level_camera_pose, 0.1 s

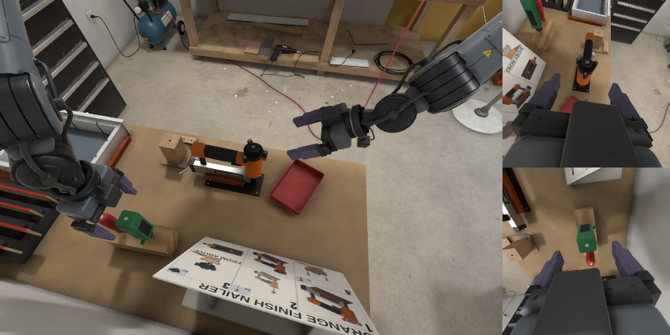R -296 476 186, 0 100 0, -17 0 -98, 94. L 104 450 365, -80 57 18, 22 0 98, 94. Base. Camera 1544, -1 85 53, 100 2 0
R426619296500600500483500402094 L526612341420557518522500598094 B500500500

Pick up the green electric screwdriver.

R426624296500600500482500402070
